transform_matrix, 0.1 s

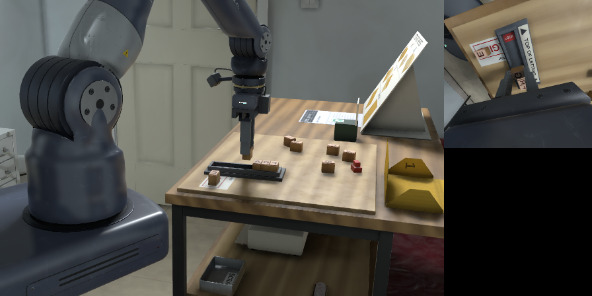R 501 53 73, -1 -1 -100, 86 51 -1, 27. Base. Camera -337 -685 405, 69 67 -29, 70 -71 2
matrix: -0.509 0.861 -0.007 0.501 0.861 0.509 -0.007 0.053 -0.002 -0.009 -1.000 0.073; gripper: 0.027
base: 0.000 0.000 0.000

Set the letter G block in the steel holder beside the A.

matrix: -0.509 0.861 -0.007 0.501 0.861 0.509 -0.007 0.053 -0.002 -0.010 -1.000 0.065; gripper: 0.000
